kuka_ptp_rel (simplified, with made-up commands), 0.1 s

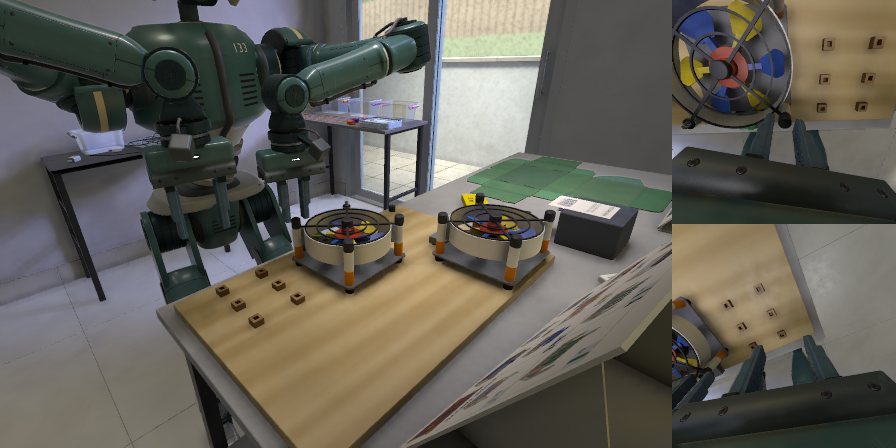R joints 119 40 -121 119 -75 70 77, 387 -155 169, 0 0 -100, -11 -99 0, 50. L joints 98 20 -103 113 -87 78 82, 357 20 127, 0 -1 -100, -18 -98 0, 25. Torso joints 387. Base. Camera 912 -298 394, -73 54 -42, 61 79 -4

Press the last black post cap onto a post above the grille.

L: PTP_REL {A1 0.96, A2 2.17, A3 0.38, A4 1.87, A5 0.81, A6 0.72, A7 0.49}
L: GRIP(28.3)
